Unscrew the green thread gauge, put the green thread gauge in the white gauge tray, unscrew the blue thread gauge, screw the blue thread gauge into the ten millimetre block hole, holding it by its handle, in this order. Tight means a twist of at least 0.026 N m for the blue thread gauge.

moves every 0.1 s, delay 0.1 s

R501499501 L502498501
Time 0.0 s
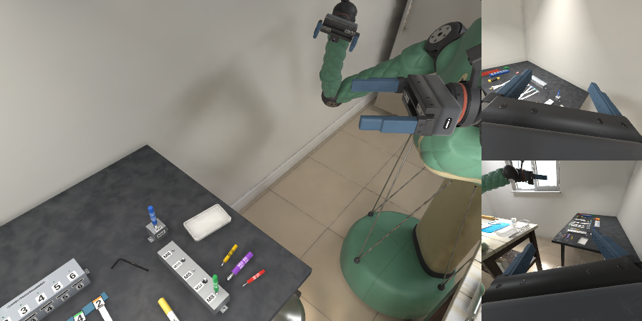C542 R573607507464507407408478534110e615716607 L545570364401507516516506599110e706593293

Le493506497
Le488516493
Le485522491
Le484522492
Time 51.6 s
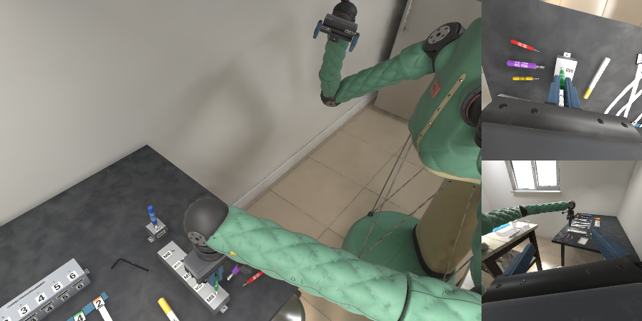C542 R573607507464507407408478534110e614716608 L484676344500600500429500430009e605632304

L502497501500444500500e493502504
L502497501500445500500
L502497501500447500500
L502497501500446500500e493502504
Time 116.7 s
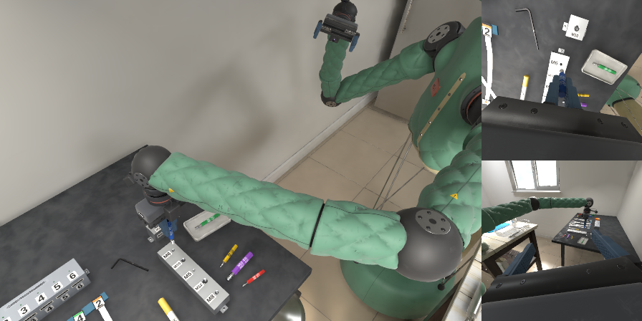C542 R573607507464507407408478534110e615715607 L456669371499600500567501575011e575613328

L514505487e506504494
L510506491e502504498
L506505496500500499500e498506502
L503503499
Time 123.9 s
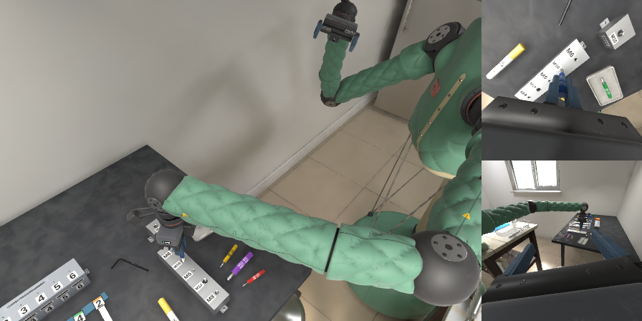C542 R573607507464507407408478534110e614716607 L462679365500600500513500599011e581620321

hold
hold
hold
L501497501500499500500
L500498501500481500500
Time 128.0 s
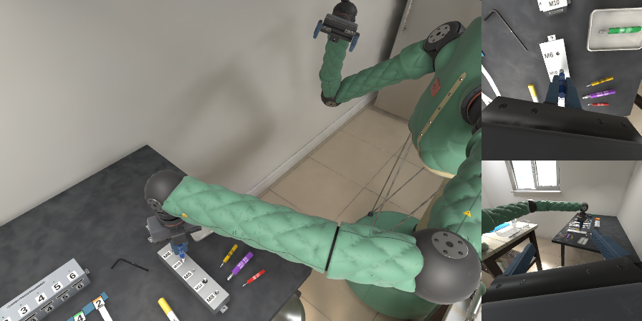C542 R573607507464507407408478534110e615715607 L462679365500600500593500536011e581619321

L501498501500548500500
L501498501499554500500
L501498501500556500500e493503506
L501498501500555500500
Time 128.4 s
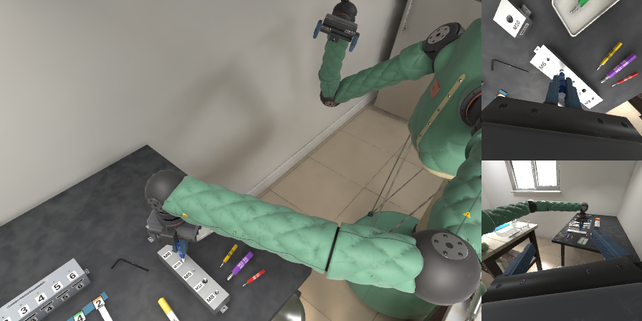C542 R573607507464507407408478534110e614716607 L462679365500600500597500477011e582619321

L501498501500556500500e494502506
L501498501500555500500
L501498501500557500500e494500506
L501498501500555500500
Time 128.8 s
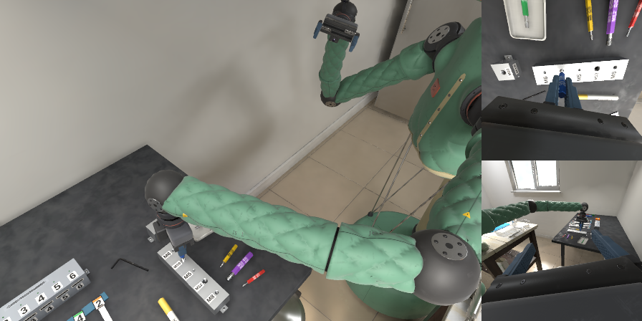C542 R573607507464507407408478534110e614716607 L462679365500600500540500408011e581620321

L501498501500556501500
L501498501500556500500e493505506
L501498501500556500500
L501498501500557501500e495501505
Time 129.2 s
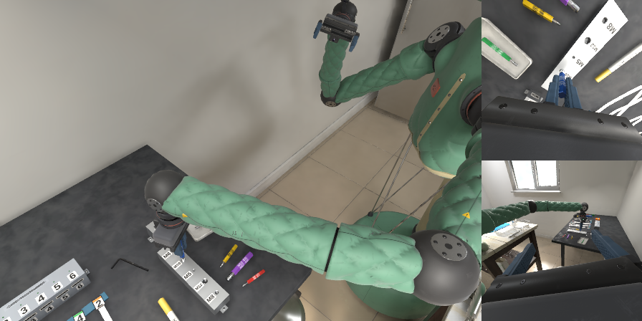C542 R573607507464507407408478534110e614715607 L462679365500600500458500409011e581620321

L501498501500555500500
L501498501500556500500
L501498501500556501500e493503505
L501498501500556500500
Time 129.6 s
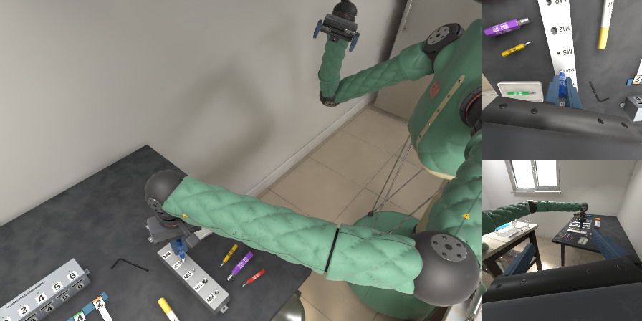C542 R573607507464507407408478534110e613716608 L462679365500600500408500460011e581620321

L501498501500555500500e494502506
L501498501500555500500
L501498501500556500500e493503506
L501498501500556500500
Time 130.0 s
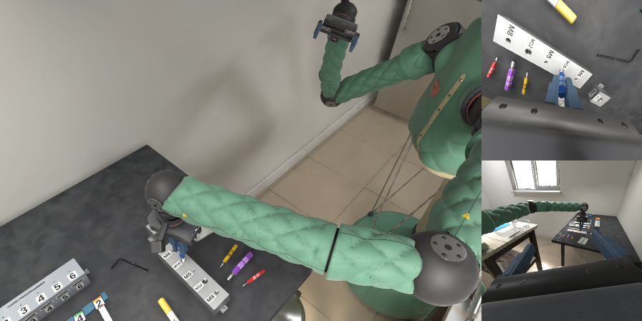C542 R573607507464507407408478534110e614716607 L462679365500600500414500551011e581621321

L501498501500557500500e494500506
L501498501500556500500
L501498501500552500500
L501498501500540500500
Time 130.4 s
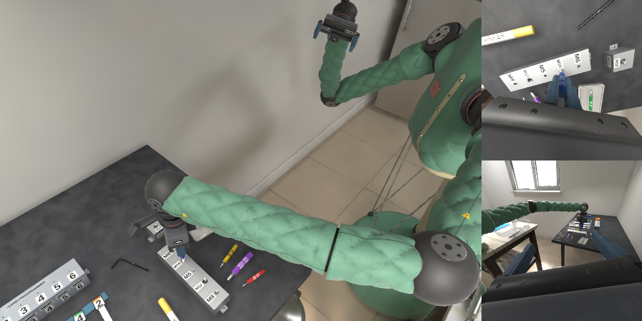C542 R573607507464507407408478534110e614716607 L462679365500600500471500596011e581620321

L501498501500528500500
L501498501500513500500e494499506
hold
hold
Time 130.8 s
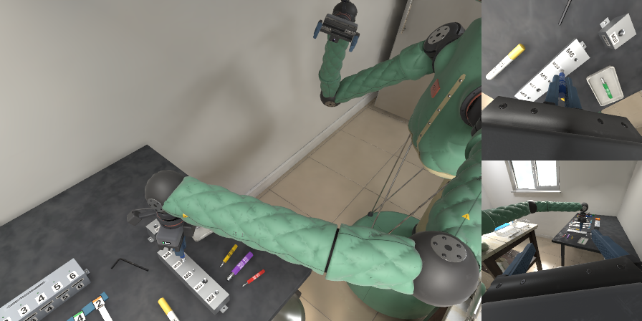C542 R573607507464507407408478534110e614716607 L462679365500600500514500599011e581621321

hold
L501498501500500500511
hold
hold
hold
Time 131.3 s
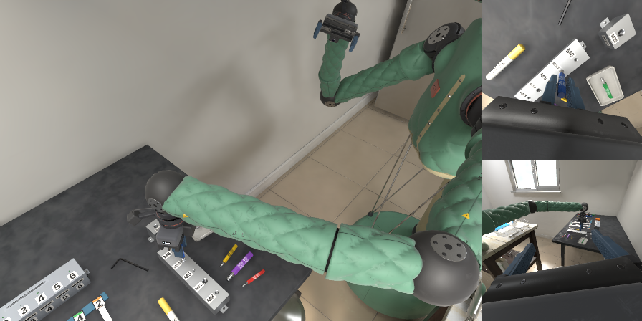C542 R573607507464507407408478534110e614716607 L462679365500600500514500599022e581620321

L502498501500491500500
L502497501500470500500
L501497500500452500500
L501498501500445500500e493502506
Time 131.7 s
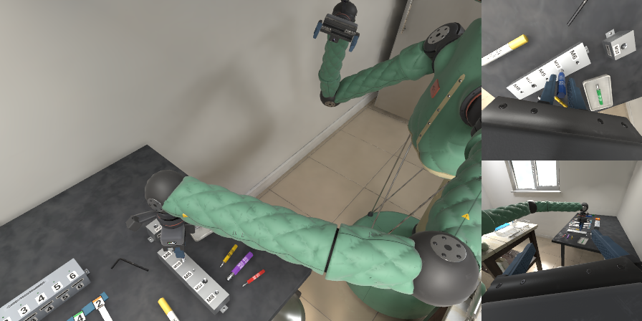C542 R573607507464507407408478534110e614716608 L462679365500600500484500599022e581621321

L501499501500445500500
L501498501499444500500e495498506
L502498501499445500500
L501496501500444501500
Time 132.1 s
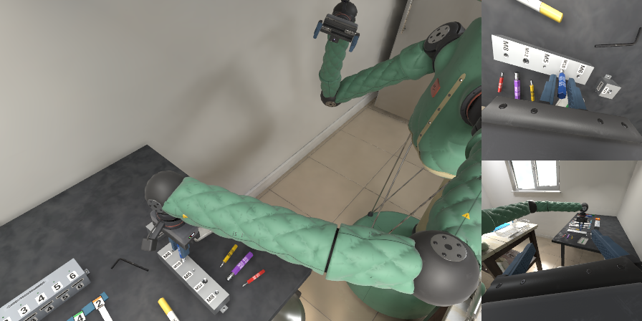C542 R573607507464507407408478534110e614716607 L462679365500600500416500555022e581620321

L501498500500444500500e493501506
L501498500500444500500
L501497502500444500500
L502499501500443500500e494501506
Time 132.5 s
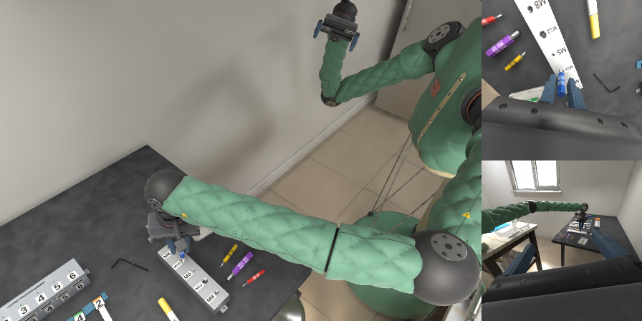C542 R573607507464507407408478534110e615715607 L461679365500600500401500485022e581620321

L501498501500445500500
L501497501500445500500
L501497501500445500500e493501506
L502498500500445500500
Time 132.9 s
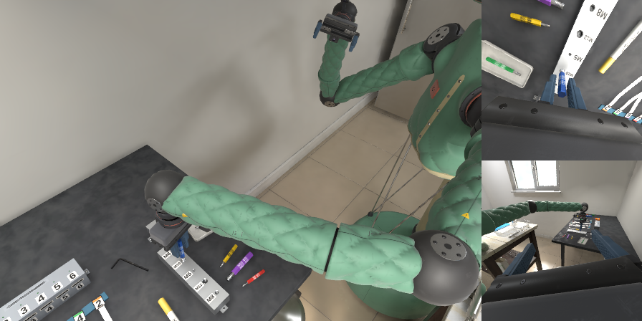C542 R573607507464507407408478534110e613716608 L461679365500600500446500416022e581620321

L502497501500444501500e494500505
L501499501500445500500
L500498501500444500500e492502507
L501498501500444500500
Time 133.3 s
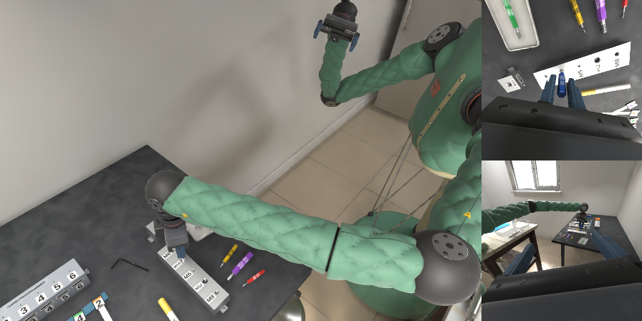C542 R573607507464507407408478534110e614716607 L462679365500600500536500407022e581620321

L502498501500444500500e493500506
L502498501500445500500
L501497501500444501500
L501497501500446501500e495500505
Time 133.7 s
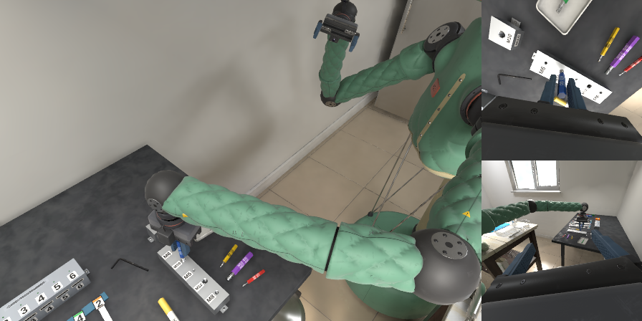C542 R573607507464507407408478534110e614716607 L462679365500600500594500465022e581619321

L501498500500451500500
L501497501500464500500
L502499501500476500500
L502499501500486500500
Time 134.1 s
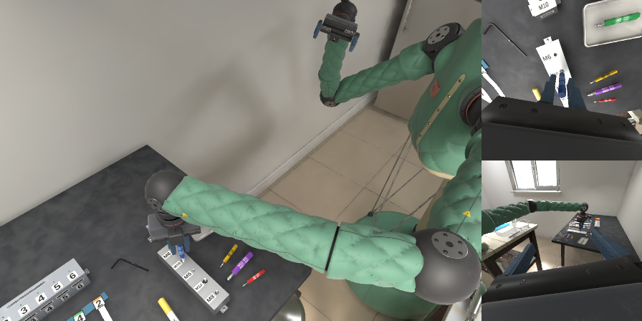C542 R573607507464507407408478534110e614716608 L462679365500600500596500528022e581619321

L501498501500493500500
L501497501500497500500
hold
hold
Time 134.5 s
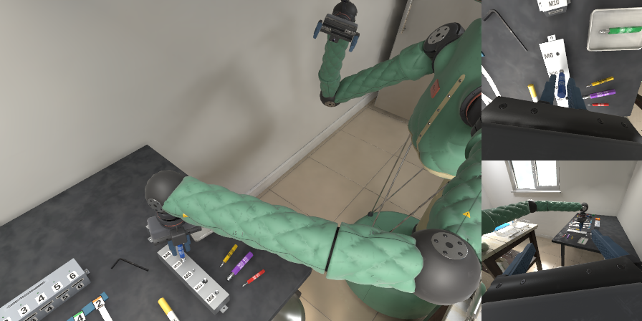C542 R573607507464507407408478534110e614716607 L462679365500600500593500538022e581619321

L501498501500500500486
hold
hold
hold
L501498501500509500500e494498506
